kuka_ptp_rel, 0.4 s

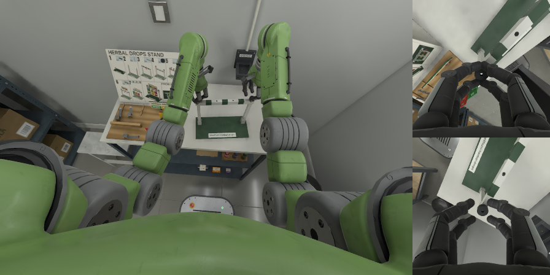R joints -3 17 73 22 121 146 89, 597 -171 258, 0 0 -100, 81 58 0, 22, tips 19 -19 147, 18 19 146, -18 19 146, -18 -19 147. L joints -13 19 49 51 105 165 164, 580 79 230, 0 0 -100, -70 -71 0, 0, tips 19 5 145, 18 -6 145, -18 -8 145, -18 3 145. Torso joints 811. Base. Head 4 63. Camera 98 4 797, 44 3 -90, 7 -100 0

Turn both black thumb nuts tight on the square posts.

R: PTP_REL {A1 0.14, A2 0.39, A3 3.48, A4 -6.13, A5 3.48, A6 -4.56, A7 -29.04}
R: GRIP(21.4)
